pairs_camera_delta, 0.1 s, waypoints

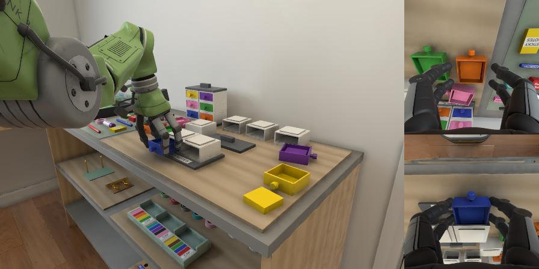R -107 25 651, 17 88 44, -71 -21 67, 62, tips 18 -39 146, 18 39 147, -18 39 146, -18 -40 147. L -185 -63 869, 10 91 40, -74 -20 64, 72, tips 18 43 147, 18 -44 147, -18 -44 147, -18 44 147. Base. Camera 275, -2 -95 -32

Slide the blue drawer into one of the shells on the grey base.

R: position x=+1 y=-1 z=+1 rotation rx=+0.2 ry=+0.0 rz=-0.1 grip=-14 thumb thumb_x=+0 thumb_y=+5 thumb_z=-1 index index_x=+0 index_y=-8 index_z=-1 middle middle_x=+0 middle_y=-8 middle_z=-1 ring ring_x=+0 ring_y=+8 ring_z=-1 | L: position x=+0 y=-1 z=+0 rotation rx=-0.5 ry=-0.2 rz=+0.5 grip=+1 thumb thumb_x=+0 thumb_y=+0 thumb_z=+0 index index_x=+0 index_y=+0 index_z=+0 middle middle_x=+0 middle_y=+0 middle_z=+0 ring ring_x=+0 ring_y=+0 ring_z=+0 | base forward=+0 left=+0 turn_left=-0.1
